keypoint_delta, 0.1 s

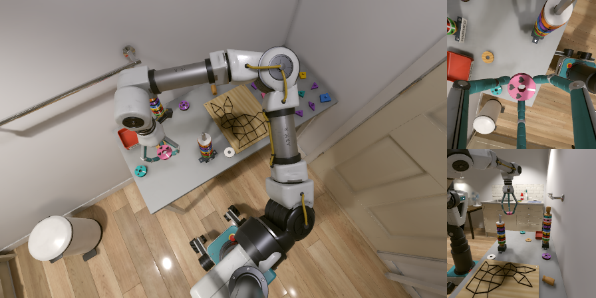R -216 718 265, -1 100 0, 35 1 -94, 49, tips 0 -30 198, 27 16 199, -27 15 199. Camera 1721, 0 93 36, 100 0 0

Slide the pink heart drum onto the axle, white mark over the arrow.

R563459529508500486494500513t500510498i485492496m514491496
